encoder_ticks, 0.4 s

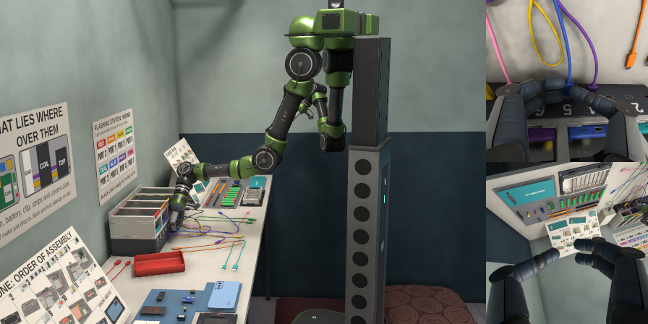R joints 56 3 131 27 -95 -136, 420 -454 346, 57 46 -68, -40 88 26, 19, tips 0 -19 130, 12 17 131, -12 18 130. L joints 9 16 67 -47 -84 -70, 560 399 37, 16 17 -97, -35 93 10, 6, tips 0 12 129, 12 -12 131, -12 -12 131. Torso joints 729. Base. Camera -521 1917 735, 44 -87 -23, -89 -45 -3
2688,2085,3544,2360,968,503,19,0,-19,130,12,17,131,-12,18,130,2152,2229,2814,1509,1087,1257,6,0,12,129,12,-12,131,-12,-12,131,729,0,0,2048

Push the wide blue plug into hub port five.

2685,2085,3543,2358,969,504,19,0,-19,130,12,18,131,-12,18,130,2156,2253,2781,1507,1098,1264,0,0,-4,117,12,1,124,-12,2,123,729,0,0,2048
